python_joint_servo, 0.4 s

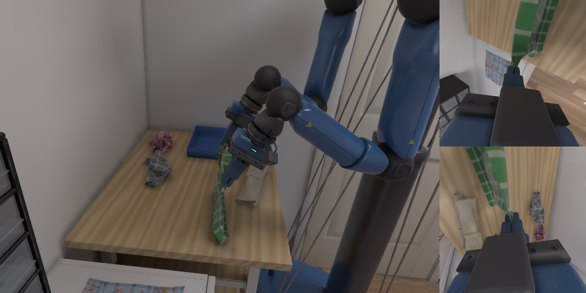R joints -42 2 120 -17 -99 -53, 434 20 205, 47 4 -88, 88 -1 47, 5. L joints 4 -12 134 2 -94 -94, 434 235 205, 47 0 -88, -88 1 -47, 2. Torso joints 815. Base. Camera 480 828 583, -3 -90 -44, -100 0 6
right.servo_j([-0.739, 0.030, 2.092, -0.294, -1.719, -0.931])
right.gripper.move(0.005)
left.servo_j([0.075, -0.210, 2.334, 0.035, -1.635, -1.645])
left.gripper.move(0.002)
torso.move(0.815)
base.move(0.000, 0.000, 0.000)

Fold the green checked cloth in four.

right.servo_j([-0.676, 0.062, 1.954, -0.266, -1.600, -0.955])
right.gripper.move(0.000)
left.servo_j([0.064, -0.150, 2.182, 0.029, -1.542, -1.639])
left.gripper.move(0.000)
